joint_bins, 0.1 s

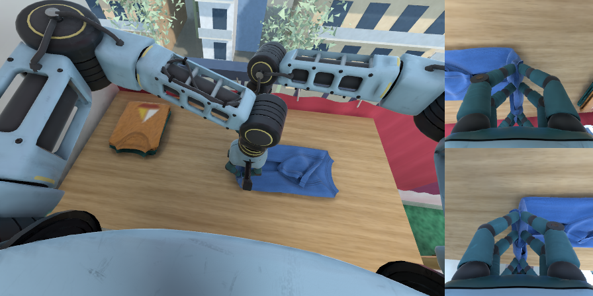R joints 94 21 -101 93 -82 77 -20, 451 -18 108, -5 8 -100, -1 -100 -8, 0, tips 18 -6 131, 19 10 132, -19 9 131, -19 -7 132. L joints 100 11 -104 114 91 -81 12, 324 -13 108, 5 9 -99, 0 100 9, 1, tips 18 5 130, 19 -12 130, -19 -11 130, -19 5 131. Torso joints 679. Base. Head 8 60. Camera 120 9 562, 49 7 -87, 14 -99 0

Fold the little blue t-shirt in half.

128 128 128 128 128 128 128 0 128 128 128 128 128 128 128 128 128 128 128 128 128 128 128 128 128 128 128 0 128 128 128 128 128 128 128 128 128 128 128 128 128 128 128 128 128 128
